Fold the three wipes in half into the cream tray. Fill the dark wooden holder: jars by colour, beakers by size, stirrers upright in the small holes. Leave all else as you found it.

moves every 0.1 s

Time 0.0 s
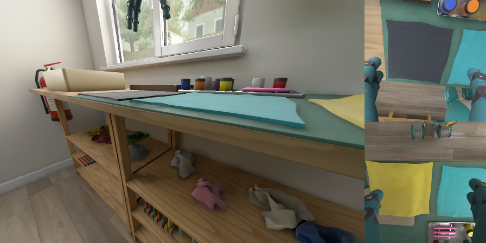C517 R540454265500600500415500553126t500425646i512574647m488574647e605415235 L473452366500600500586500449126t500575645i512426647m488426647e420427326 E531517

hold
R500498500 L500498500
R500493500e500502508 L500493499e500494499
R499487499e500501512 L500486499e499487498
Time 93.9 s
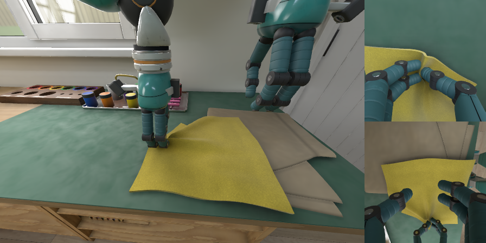C534 R537519302500600500491500400038t500472646i512527647m488527647e606465276 L490546305500600500510500599000t500502641i512486644m488488645e423460288 E500533

R483503501 L483500502
R483503501 L483500503
R483503502 L483501503
R483503502 L483501503
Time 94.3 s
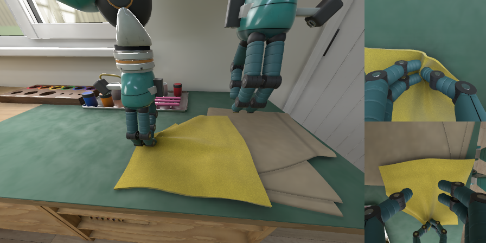C534 R529520303500600499491499400038t500472646i512527647m488527647e599466280 L482546306500600500510500599000t500502641i512486644m488488645e417459286 E500533

R483503502 L483500503
R483503501 L483500502
R482503501 L484500502
R483503502 L483500503
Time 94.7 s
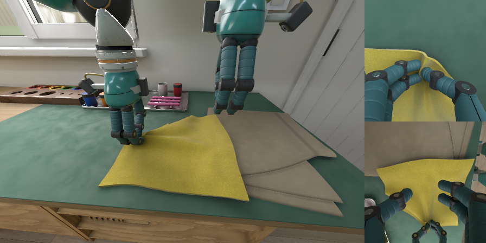C534 R521522304500600500490500400038t500472646i512527647m488527647e593467283 L475546307500600500510500599000t500502641i512486644m488488645e411459283 E500533

R483503502 L483500503e488495493
R483503502 L483500503e488495493
R483503502 L484500503501500500500e488497493
R483504501 L483502502e487499494
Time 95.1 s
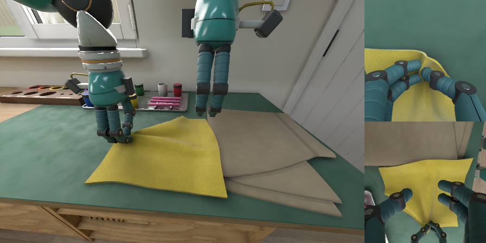C533 R509523304500600499490499401038t500472646i512527647m488527647e580468284 L463546308500600500511500599000t500502641i512486644m488488645e400457280 E500533

R483502502 L483500503
R483503501 L484500502
R484502501 L485500503
R487502501 L486501502
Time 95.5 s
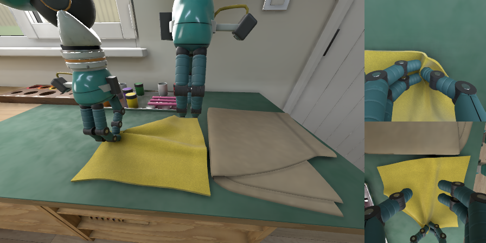C534 R507524305500600500491499400038t500472646i512527647m488527647e579469288 L461546310500600500510500599000t500502641i512486644m488488645e400457278 E500533

R488502501 L487502502
R490502501 L490502501
R492501501 L492502501
R495500500 L494502501
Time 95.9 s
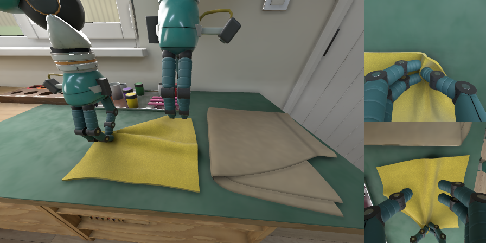C534 R502525306500600499490499400038t500472646i512527647m488527647e574469288 L456547310500600500510500599000t500502641i512486644m488488645e397457276 E500533

R497500500 L496501501
L498501500
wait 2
R500500500
hold
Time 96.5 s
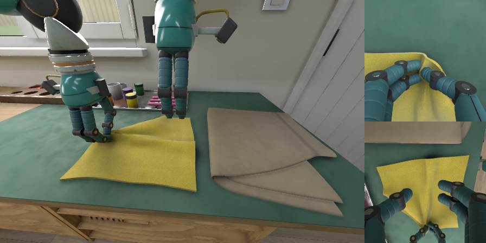C534 R501525306500600500491500400038t500472646i512527647m488527647e574469288 L455548311500600500510500599000t500502641i512486644m488488645e397457276 E500533

R500503500
R500506500
R500511500
R501516500500501500500
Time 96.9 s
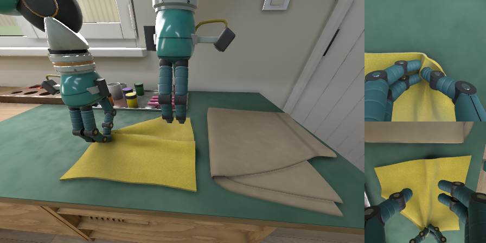C534 R501528306500600500490500400038t500472646i512527647m488527647e573471288 L455548311500600500510500599000t500502641i512486644m488488645e397457276 E500533

R501520500
R501522500
R501523500
R501523500
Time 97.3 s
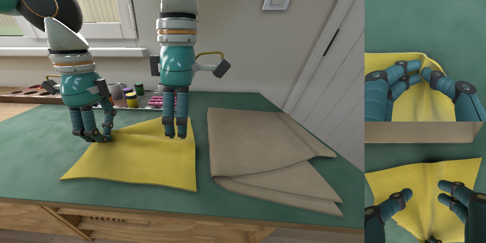C534 R502537306500600499489499401038t500472646i512527647m488527647e574476288 L455548310500600500510500599000t500502641i512486644m488488645e397457276 E500533

R501521500501500500500
R501518500
R500512500
R500508500
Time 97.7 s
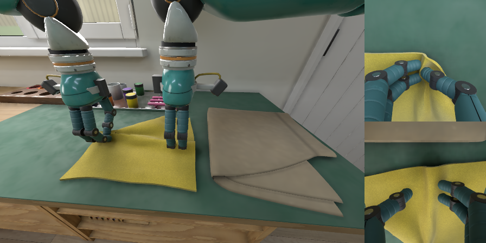C534 R502545306500600500489500401038t500472646i512527647m488527647e574481287 L455548311500600500510500599000t500502641i512486644m488488645e397457276 E500533

hold
L500500500
R500500500
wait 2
R500501500
R500503500
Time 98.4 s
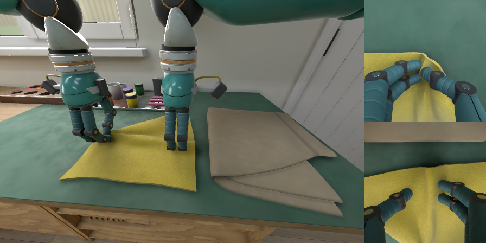C534 R502546306500600500489500401038t500472646i512527647m488527647e574481287 L455548311500600500510500599000t500502641i512486644m488488645e397457276 E500533

R500504500
R500503500
R500503500
R500503500
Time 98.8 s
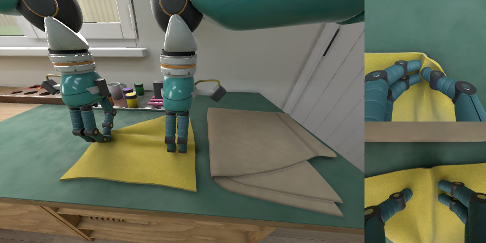C534 R502547306500600500489500401038t500472646i512527647m488527647e574482287 L455548311500600500510500599000t500502641i512486644m488488645e397457276 E500533

R500503500
R500503500
R500503500
hold
Rm500499500
hold
Rt500504500i500496500m500496500
Rt500505500i500495500m500495500
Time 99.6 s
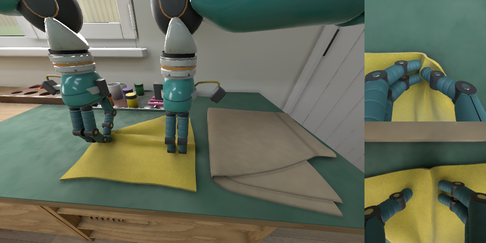C534 R502548306500600500489500401038t500472646i512527646m488527647e574482287 L455548310500600500510500599000t500502641i512486644m488488645e397457276 E500533

hold
Rt500506500i500495500m500495500
Rt500506500i500494500m500494500
Rt500506500
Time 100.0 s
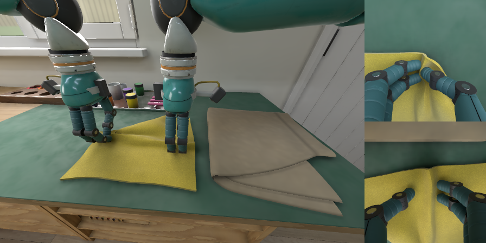C534 R502548306500600500490500401033t500475646i512525647m488525647e574482287 L455548311500600500510500599000t500502641i512486644m488488645e397457276 E500533

Rt500507499i500494499m500494499
Rt500507499i500493499m500493499
Rt500507499m500493499
Rt500506500i500494500
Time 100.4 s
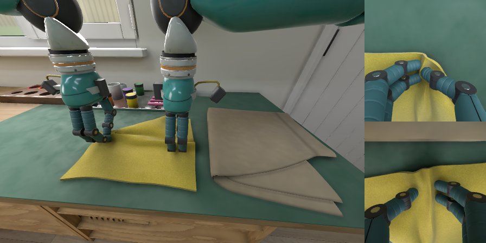C534 R502548306500600500490500401023t500481646i512521647m488522647e574482287 L455548311500600500510500599000t500502641i512486644m488488645e397457276 E500533

Rt500506500i500495500m500494500
R501503501t500506500i500494500m500494500
Rt500501499i500493499m500494499
Ri500493499m500497499
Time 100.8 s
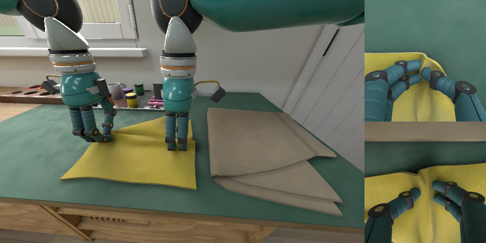C534 R502548306500600500490500401017t500484646i512517647m488520647e574482287 L455548311500600500510500599000t500502641i512486644m488488645e397457276 E500533

Ri500493499
R501503501i500493499
Rt500506498i500495498m500494498
Rt500519492i500485494m500485495
Rt500529484i500477489m500476490
Rt500528483i500476488m500475489
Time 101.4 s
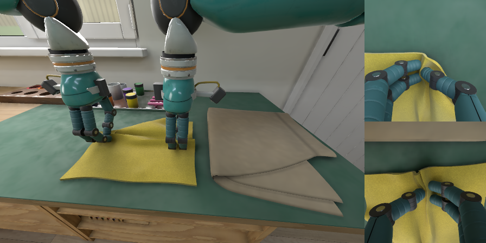C534 R502548306500600500490500401003t500493642i512512646m488513645e574482287 L455548311500600500510500599000t500502641i512486644m488488645e397457276 E500533

Ri500476488
R501503501t500522486
hold
hold
R501504501
hold
R501503501
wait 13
R501502502 L500499500
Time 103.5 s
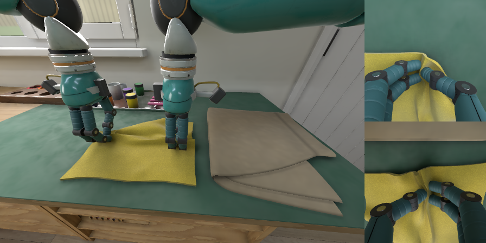C534 R502548306500600500490500401001t500494641i512512646m488511645e574483287 L455547311500600500510500599000t500502641i512486644m488488645e397457276 E500533

R501500502 L500497500
R501497501 L500494501
R501493501 L500492501
R501489500 L500491500
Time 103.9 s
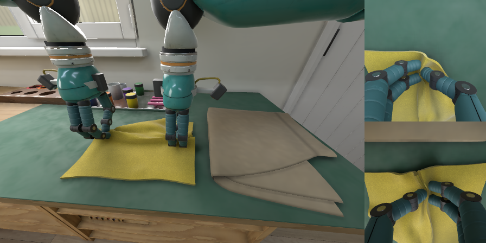C534 R502546306500600500490500401001t500494641i512512646m488511645e574482287 L455545310500600500510500599000t500502641i512486644m488488645e397456275 E500533

R500487500500500499500 L499489500
R500485500 L499486500499500499500
R499483500 L499484500
R499480501 L499481501
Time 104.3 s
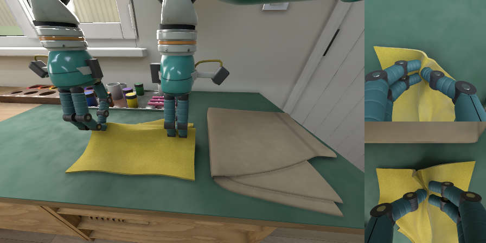C534 R502538306501600500490500401001t500494641i512512646m488511645e574478288 L455538311501600500510500599000t500502641i512486644m488488645e395453274 E500533

R499476501 L499477501
R499473501 L498473501
R498471502 L497471501e499483494
R498471502 L497470502
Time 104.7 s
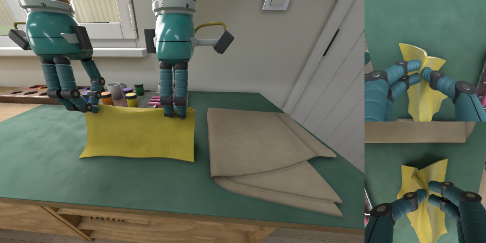C534 R501526307501600501490501401001t500494641i512512646m488511645e573472288 L454526311501600500510500599000t500502641i512486644m488488645e394447271 E500533

R497470502 L497470502
R497472503 L496472502
R495471504 L495472503500500501500
R492473506500499500500 L492473505500499501500
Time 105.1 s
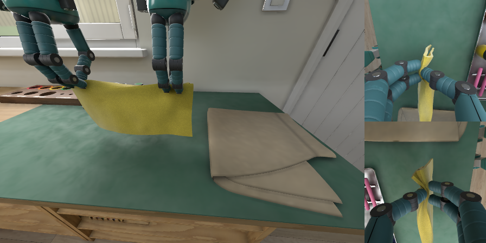C534 R499514308500600500490500401001t500494641i512512646m488511645e571465289 L452514312500600500510500600000t500502641i512486644m488488645e393442269 E500533

R489475508500498500500 L489475506500498500500
R487477510500498500500 L486477507500498500500
R485478512500498500500 L484478508500498500500
R484478513500497500500 L484478509500497500500
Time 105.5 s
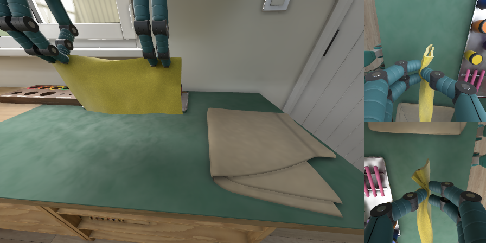C534 R493503313500600500493500400001t500494641i512512646m488511645e563459289 L446503316501600500507500600000t500502641i512486644m488488645e391438265 E500533

R484478513500497500500 L484478509500497500500
R485478513500498499500 L484478509500498500500
R485478513501498499500 L484479508500498501500
R486480511501498500500 L485481507500498501500
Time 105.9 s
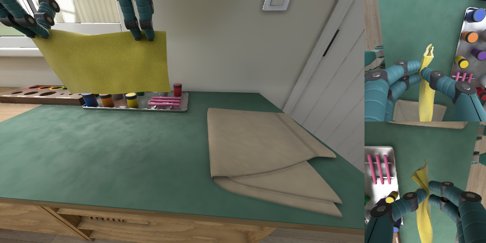C534 R486494318501600500497500400000t500494641i512512646m488511645e553453288 L439494319500600500503500600000t500502641i512486644m488488645e390436263 E500533

R488484509500498500500 L488484506500498500500
R491489507 L491488505500498500500
R495493505501499500500 L494493503
R498497502 L498497502
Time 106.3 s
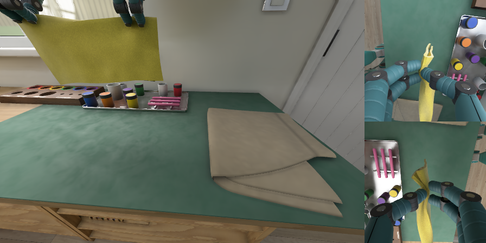C534 R483489321501600500499500400000t500494641i512512646m488511645e546449287 L435489321500600500501500600000t500502641i512486644m488488645e390435262 E500533

hold
L500499500
hold
hold
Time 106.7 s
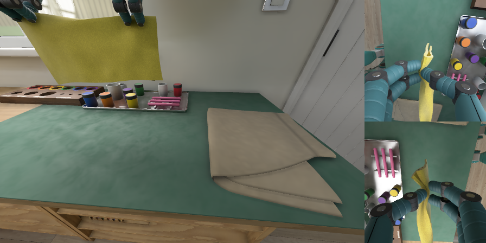C534 R483489321501600500499500400000t500494641i512512646m488511645e546449286 L435489321500600500501500600000t500502641i512486644m488488645e390435262 E500533

hold
hold
hold
hold
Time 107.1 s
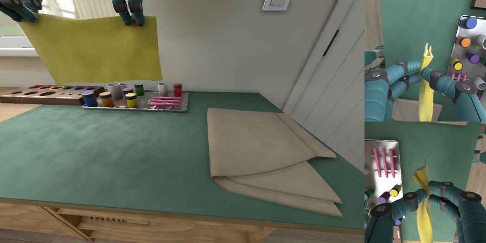C534 R483489321501600500499500400000t500494641i512512646m488511645e546449286 L435489321500600500501500600000t500502641i512486644m488488645e390435262 E500533

hold
hold
hold
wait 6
B500501500
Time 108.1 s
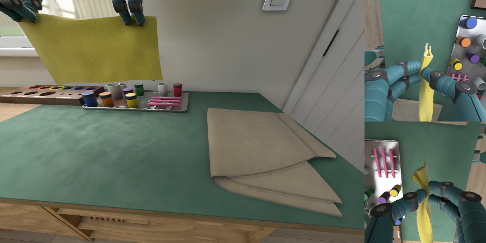C534 R483489321501600500499500400000t500494641i512512646m488511645e546449286 L435489321500600500501500600000t500502641i512486644m488488645e390435262 E500533

B500503500
B500505500
B500506500
B501508500
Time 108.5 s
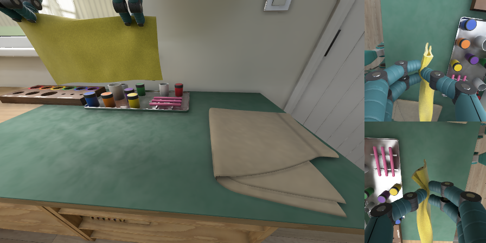C533 R479491320501600500500500400000t500494641i512512646m488511645e542451286 L431491320500600500500500600000t500502641i512486644m488488645e386436260 E500533

B501510500
R500500501 B501512500
B500514500
B500515500
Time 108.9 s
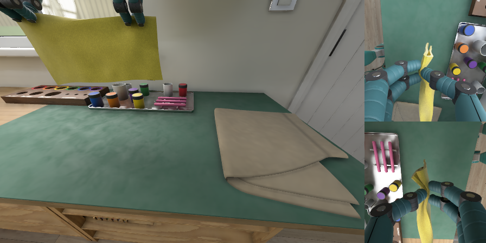C533 R476487318501600500501500400000t500494641i512512646m488511645e539447285 L428487318500600500499500600000t500502641i512486644m488488645e383432258 E500533

B501517500
B501518500
B501520500
R500500500 B501522501
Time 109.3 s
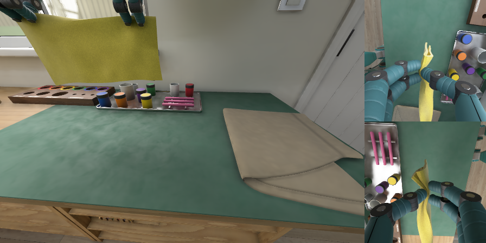C532 R482491323501600500500500400000t500494641i512512646m488511645e545450289 L435490322500600500500500600000t500502641i512486644m488488645e389436263 E500533

B501523501
B501524500
B501526500
B501527500
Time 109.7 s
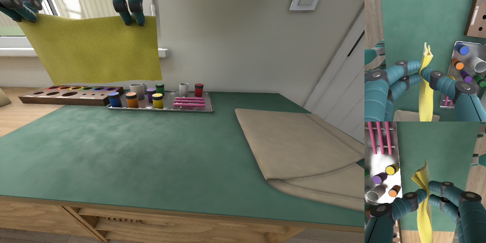C532 R481489320501600500500500400000t500494641i512512646m488511645e542449286 L433489320500600500500500600000t500502641i512486644m488488645e386435261 E500533

B502529500
B502530500
B501531500
B501532501
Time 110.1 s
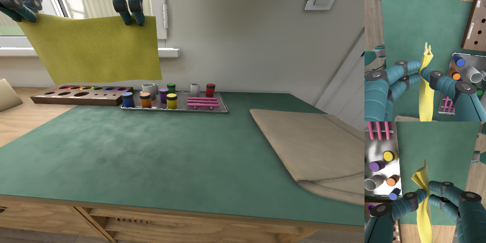C533 R476489317501600500500500400000t500494641i512512646m488511645e539449283 L428489317500600500500500600000t500502641i512486644m488488645e383435257 E500533

B502533501
B502534500
B502536500
B501537500
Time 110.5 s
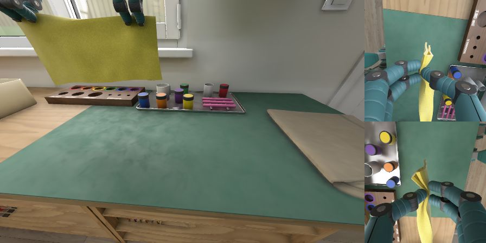C533 R481489324501600500499500400000t500494641i512512646m488511645e544449289 L433489324500600500500500600000t500502641i512486644m488488645e388434265 E500533

B501537500
B502537500
B502538501
L500501501 B502539501
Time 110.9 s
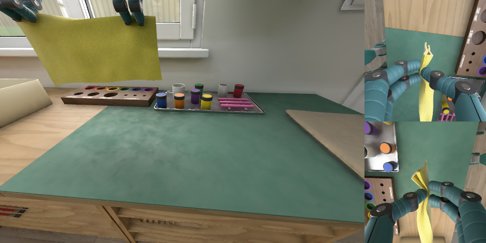C533 R482492320501600500501500400000t500494641i512512646m488511645e545452287 L434492320500600500499500600000t500502641i512486644m488488645e389438260 E500533

B502539500
B502540500
B502540500
B502540500
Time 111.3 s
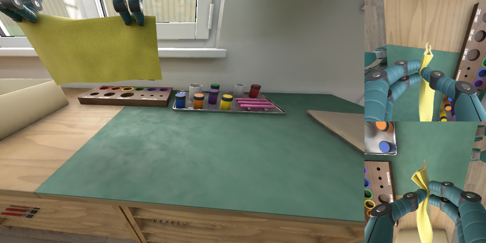C533 R478490320501600500500500400000t500494641i512512646m488511645e541450286 L430491320500600500500500600000t500502641i512486644m488488645e385436261 E500533

B502540501
B502541501
B502541500
B502540500
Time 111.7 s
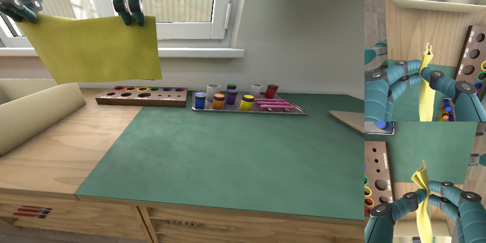C533 R478490320501600500499500400000t500494641i512512646m488511645e541450285 L430490320500600500501500600000t500502641i512486644m488488645e384435261 E500533

B502540500
B501540501
B501540501
B502539500
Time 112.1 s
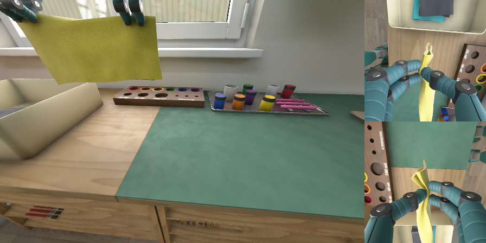C533 R476490324501600500499500400000t500494641i512512646m488511645e539450289 L428490324500600500501500600000t500502641i512486644m488488645e382436265 E500533

B502539500
B502538500
B502538500
B502537500
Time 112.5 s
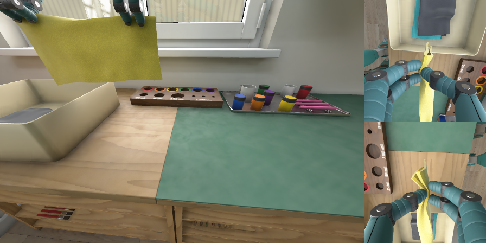C533 R478486318501600500500500400000t500494641i512512646m488511645e541446285 L430486318500600500500500600000t500502641i512486644m488488645e385432259 E500533

B502536501
B501535501
B501535500
B502534500
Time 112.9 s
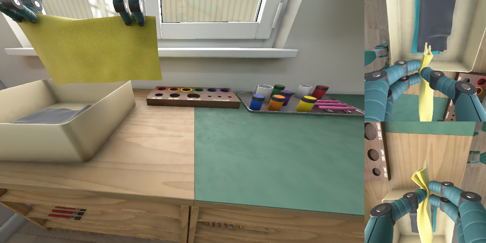C533 R478489321501600500499500400000t500494641i512512646m488511645e541449286 L430489321500600500501500600000t500502641i512486644m488488645e384435263 E500533

B502532500
B501531500
B501530500
B502529501
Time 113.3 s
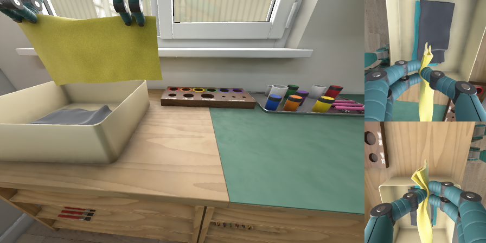C533 R481490320501600500499500400000t500494641i512512646m488511645e542450286 L433490320500600500501500600000t500502641i512486644m488488645e386435261 E500533

B502527501
B501526500
B501525500
B501523500
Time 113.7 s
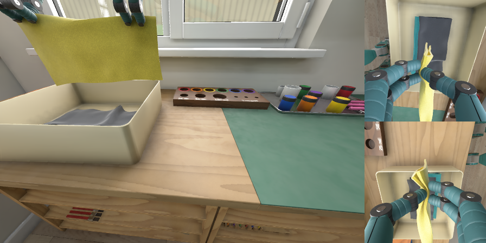C533 R476491324501600500500500400000t500494641i512512646m488511645e538451290 L429491323500600500500500600000t500502641i512486644m488488645e383437264 E500533

B501521500
B501520500
B501519500
B501517500
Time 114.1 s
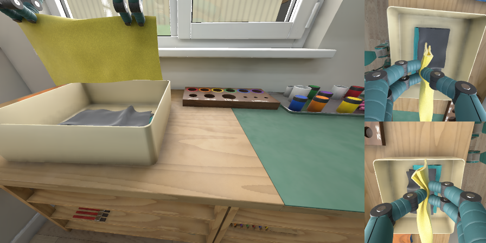C532 R478489321501600500499500400000t500494641i512512646m488511645e541449286 L431489321500600500501500600000t500502641i512486644m488488645e385434262 E500533

B500515500
B500513500
B501512500
B501510500
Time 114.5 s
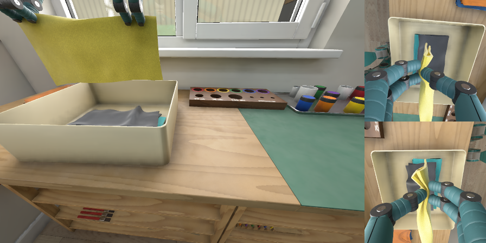C533 R482489323501600500498500400000t500494641i512512646m488511645e545449288 L435489324500600500502500600000t500502641i512486644m488488645e388434266 E500533

B500508500
B500507500
B500505500
B500503500
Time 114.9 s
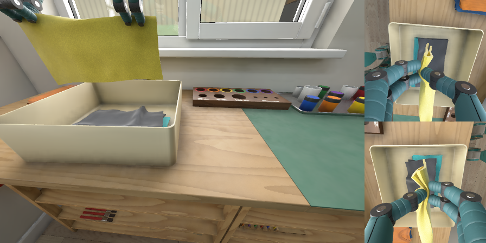C534 R480491320501600500501500400000t500494641i512512646m488511645e544451287 L432491319500600500499500600000t500502641i512486644m488488645e388437260 E500533

hold
hold
hold
hold
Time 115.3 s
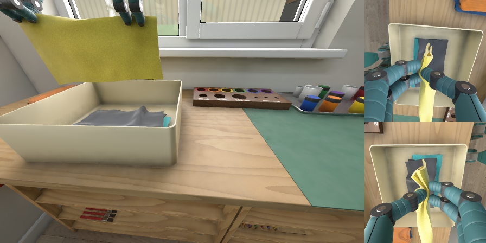C534 R482491318501600500498500400000t500494641i512512646m488511645e545451283 L434491319500600500502500600000t500502641i512486644m488488645e388436260 E500533

hold
hold
hold
hold
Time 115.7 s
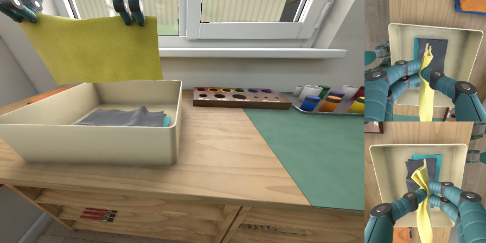C534 R482491319501600500498500400000t500494641i512512646m488511645e545451283 L434491319500600500502500600000t500502641i512486644m488488645e388436260 E500533

hold
hold
R500500500 L500500500
hold
